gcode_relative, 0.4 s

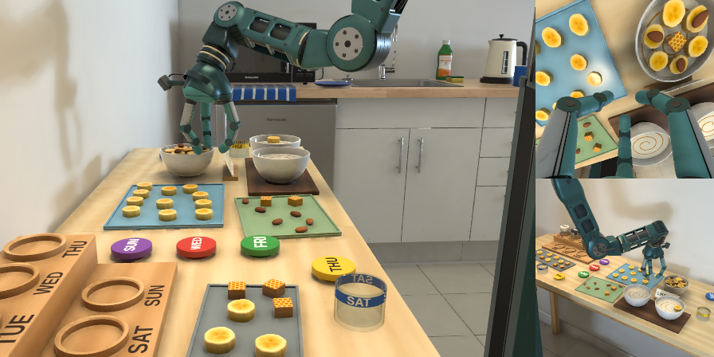R 495 -65 910, 2 -7 -100, -49 -87 5, 38, tips 0 -27 152, 23 13 153, -24 14 153. Base. Camera 104 850 1109, 27 -93 -26, -96 -28 0

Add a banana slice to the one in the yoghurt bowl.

G91 G1 X14.8 Y47.2 Z-33.2 A3.4 B1.2 C17.6 S37.3
